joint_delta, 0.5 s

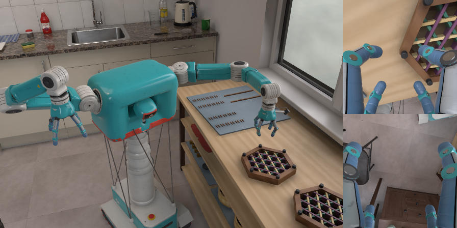R joints 169 108 -128 110 120 -115 -1, 304 -446 344, 0 0 -100, 83 56 0, 126, tips 0 -73 123, 72 0 123, 0 72 123, -72 0 123. L joints 81 66 -66 74 -87 93 29, 561 396 123, 1 0 -100, 100 6 1, 70, tips 0 43 123, 41 0 123, 0 -41 123, -41 0 123. Torso joints 314. Base. Camera 1308 -701 974, -70 51 -51, 60 80 -3

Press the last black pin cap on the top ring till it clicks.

Rt500500500m500500500 L535527504396509547857505t500502500i503500500m500497499r497500499 B500500500
